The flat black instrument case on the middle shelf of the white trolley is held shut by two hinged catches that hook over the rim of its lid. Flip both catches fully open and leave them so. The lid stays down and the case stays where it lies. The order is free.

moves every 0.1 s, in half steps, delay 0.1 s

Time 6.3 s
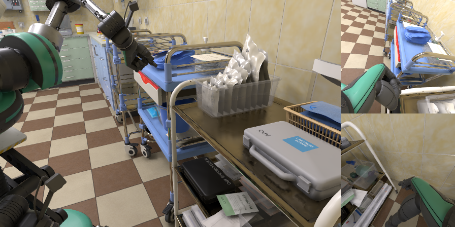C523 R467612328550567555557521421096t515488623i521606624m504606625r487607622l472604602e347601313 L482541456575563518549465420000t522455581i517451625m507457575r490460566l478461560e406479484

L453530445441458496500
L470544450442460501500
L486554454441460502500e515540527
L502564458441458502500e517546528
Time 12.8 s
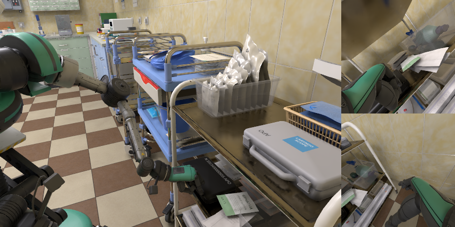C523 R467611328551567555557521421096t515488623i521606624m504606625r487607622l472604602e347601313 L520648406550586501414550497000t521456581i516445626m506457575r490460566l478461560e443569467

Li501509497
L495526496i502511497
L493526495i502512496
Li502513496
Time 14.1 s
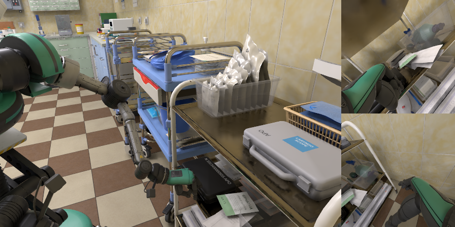C523 R467612328550567555557522421096t515488623i521606624m504606625r487607622l472604602e347602313 L518651405549587501413549498000t521457581i521461621m506457575r490460566l478461560e443570467

L494478498i497496502
L491466505504494501500i498494503
L490456515509484504500i499496502
L482454536515478506500i499497501
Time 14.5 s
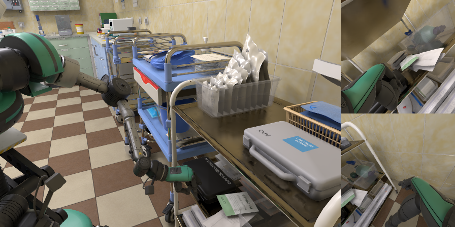C523 R467612328550567555557521421096t515488623i521606624m504606625r487607622l472604602e347602313 L517645406548588504412548496000t521456581i518454624m506457575r490460566l478461560e443567470

L473462558518474509500i499498501e500476522
L468474571518472509500e497478525
L466484575518470509500e494484521
L463494578520470510500e493490519
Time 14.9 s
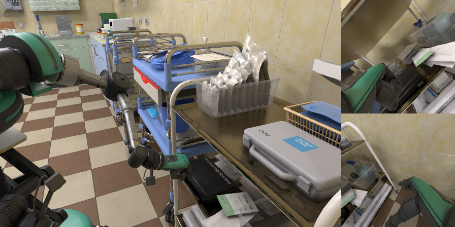C523 R467611328550567555557521421096t515488623i521606624m504606625r487607622l472604602e347601313 L512638417542589521412545486000t521456581i517452624m506457575r490460566l478461560e443564474

L465496578520470508500
L467500573519472507500
L469502567517476507500
L474504554510484506500
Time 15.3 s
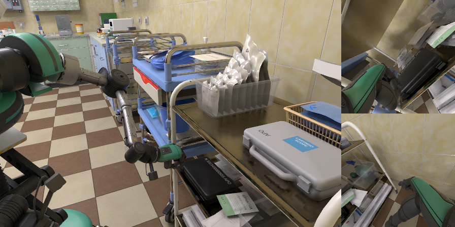C523 R467612328550567555557521421096t515488623i521606624m504606625r487607622l472604602e347602313 L504637434530587540413542474000t521456581i517452625m506457575r490460566l478461560e441562478

L482502540
L489502523502498501500
hold
hold
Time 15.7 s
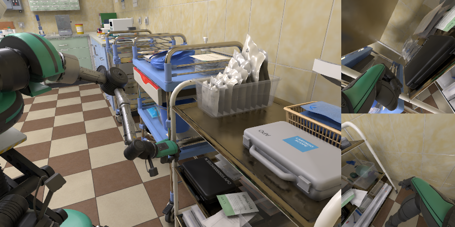C523 R467612328550567555557521421096t515488623i521606624m504606625r487607622l472604602e347602313 L500637443525585546414541469000t521456581i517452625m506457575r490460566l478461560e439560481

hold
L509518499
L519538501502500501500
L524542505
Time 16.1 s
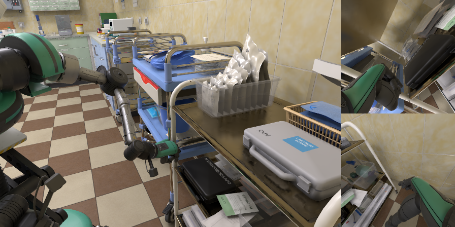C523 R467612328550567555557521421096t515488623i521606624m504606625r487607622l472604602e347602313 L501640443525585546414541469000t521456581i517452625m506457575r490460566l478461560e439563479

L523534507
L519520507
L516510508
L513504505
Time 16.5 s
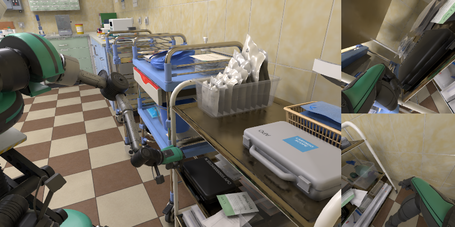C523 R467612328550567555557521421096t515488623i521606624m504606625r487607622l472604602e347602313 L505646444524585547414541470000t521456581i517452625m506457575r490460566l478461560e440565476

L507504503
L504508501i500501500e506498496
L501514503
L500516500i500499501
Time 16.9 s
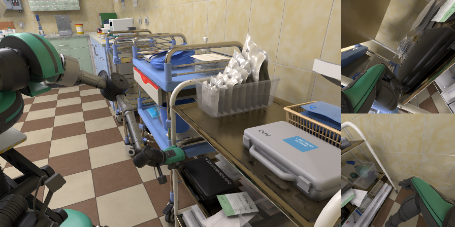C523 R467612328550567555557521421096t515488623i521606624m504606625r487607622l472604602e347602313 L507647445524585547414542470000t521456581i517454624m506457575r490460566l478461560e440565476

L498522499i500497501
L496524500
L494526500i500499500
L492526499i500499500
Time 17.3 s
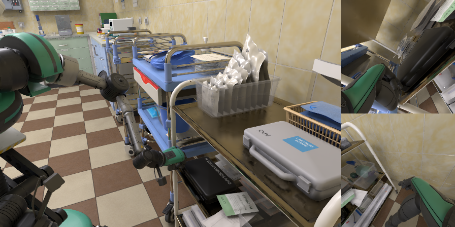C523 R467611328551567555557521421096t515488623i521606624m504606625r487607622l472604602e347602313 L507648445525584547415543470000t521456581i517453624m506457575r490460566l478461560e441566475

L491524501
L491524501i500501500
L491522501
L496518500i500498501
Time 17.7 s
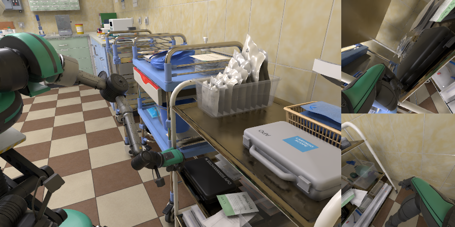C523 R467612328551567555557521421096t515488623i521606624m504606625r487607622l472604602e347602313 L505649444525584547415543470000t521456581i518455623m506457575r490460566l478461560e440566475

L496508500i500498501
L496508500
L496508500
hold
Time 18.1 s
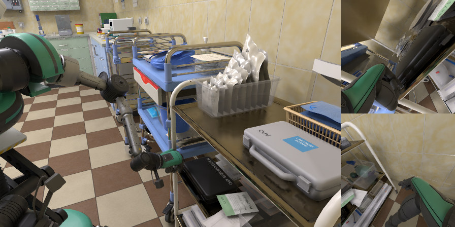C523 R467612328550567555557521421096t515488623i521606624m504606625r487607622l472604602e348602313 L504650444525585547414542470000t521456581i517452625m506457575r490460566l478461560e440567475

L496508500
hold
hold
L496506500i500501500
hold
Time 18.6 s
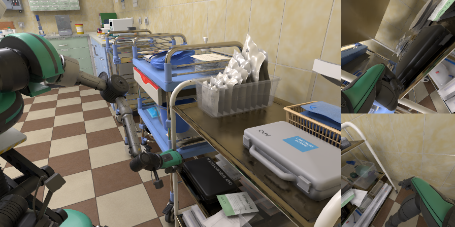C523 R467612328550567555557521421096t515488623i521606624m504606625r487607622l472604602e347602313 L504650444525585547414542470000t521456581i517451625m506457575r490460566l478461560e440567475

L496504500i500502499
L496502500i500503499
L496500500i500503499
L494496500i501506498
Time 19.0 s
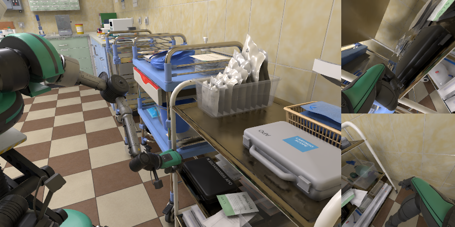C523 R467612328550567555557521421096t515488623i521606624m504606625r487607622l472604602e347602313 L504650443525585547414542470000t521456581i517449626m506457575r490460566l478461560e440567475

L492488499i500503499
L493476497i500504499
L491458494
L485444488
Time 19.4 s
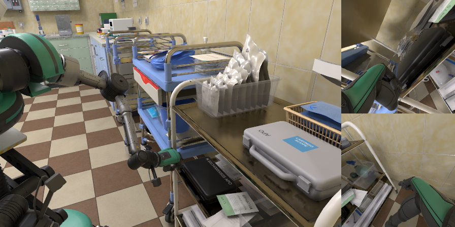C523 R467612328550567555557521421096t515488623i521606624m504606625r487607622l472604602e348602313 L502646443525585547414542470000t521456581i517452625m506457575r490460566l478461560e440566476

L470436473
L456436459i500499500e503482508
L444446450e506492496
L439458448e506504490
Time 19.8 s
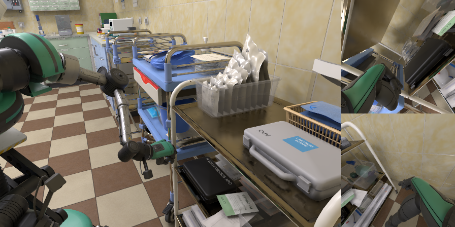C523 R467611328550567555557521421096t515488623i521606624m504606625r487607622l472604602e347601313 L493632435525585547414542470000t521456580i518454624m506457575r490460566l478461560e440561479

L449472456
L464484471i500498501
L482494484
hold
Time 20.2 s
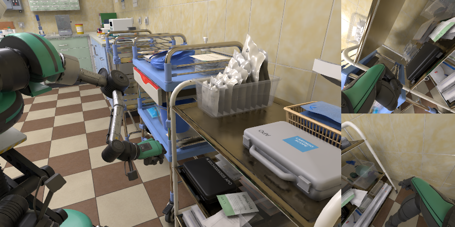C523 R467612328550567555557521421096t515488623i521606624m504606625r487607622l472604602e347602313 L485628429525585547414542470000t521456580i518454624m506457575r490460566l478461560e441563477

L500500500
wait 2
Lt499500508i499491503m500500504r500500501
Lt498507528i499476505m499497520r500502513l500502505
Lt496531542i501456503m498477542r499490539l500499526
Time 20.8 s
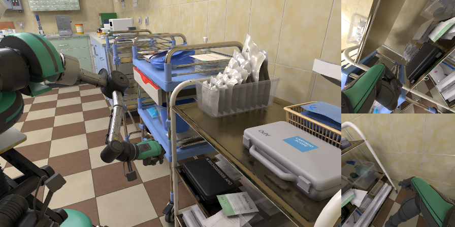C523 R467612328550567555557521421096t515488623i521606624m504606625r487607622l472604602e347602313 L485628429524585547414541470000t520456591i517444627m506457581r490461569l478462561e441563477

Lt495554533i503456499m498445544r497454554l497475546
Lt496548515i504464495m499447529r498436541l494445540
Lt498528501m500464508r499451517l494437515
Lt499510498m500483500r500477500l498462498
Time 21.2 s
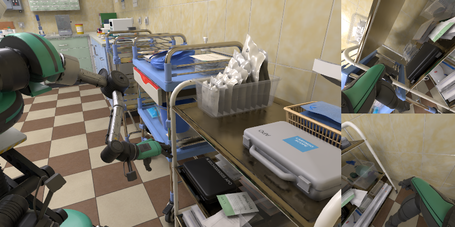C523 R467612328550567555557521421096t515488623i521606624m504606625r487607622l472604602e347602313 L485628429524585547414541470091t515508624i520401626m504403626r488405624l472414610e441563477

Lt500504499m500491499r500488498l500484494
Ll500494497
Lm500498500l500495497
hold
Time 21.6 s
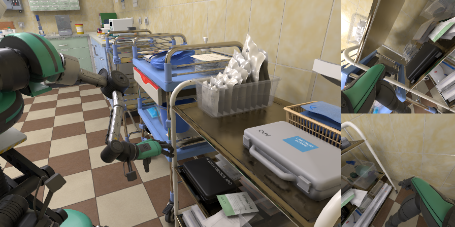C523 R467612328550567555557521421096t515488623i521606624m504606625r487607622l472604602e347602313 L485628429524585547414541470096t515512623i521399626m504394625r487393622l472397603e441563477

hold
hold
Ll500500501
hold
hold
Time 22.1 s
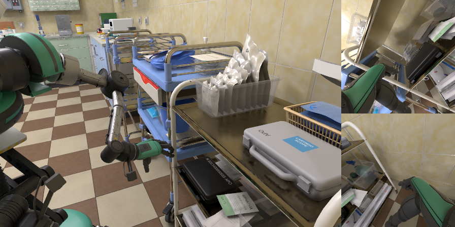C523 R467612328550567555557521421096t515488623i521606624m504606625r487607622l472604602e347602313 L485628429524585547414541470096t515512623i521399626m504394625r487393622l472395602e441563477

hold
Ll500498499
hold
hold
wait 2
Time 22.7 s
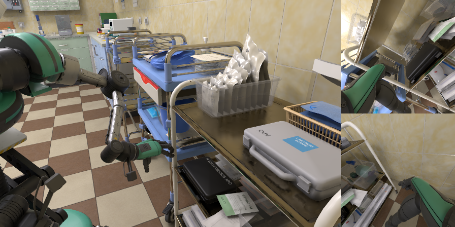C523 R467612328550567555557521421096t515488623i521606624m504606625r487607622l472604602e347602313 L485628429524585547414541470096t515512623i521399626m504394625r487393622l472396602e441563477

hold
hold
hold
hold
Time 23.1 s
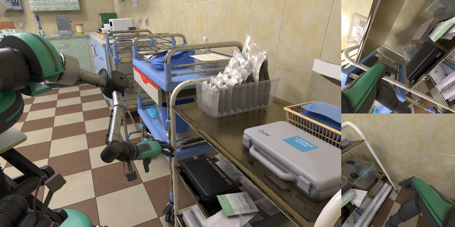C523 R467612328550567555557521421096t515488623i521606624m504606625r487607622l472604602e347602313 L485628429524585547414541470096t515512623i521399626m504394625r487393622l472395602e441563477

hold
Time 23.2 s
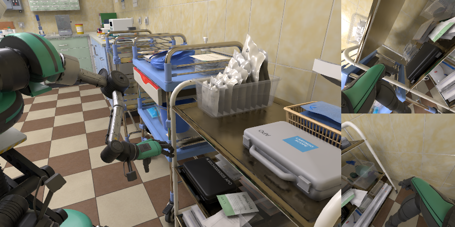C523 R467612328550567555557521421096t515488623i521606624m504606625r487607622l472604602e347602313 L485628429524585547414541470096t515512623i521399626m504394625r487393622l472395602e441563477

hold
hold
hold
hold
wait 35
done
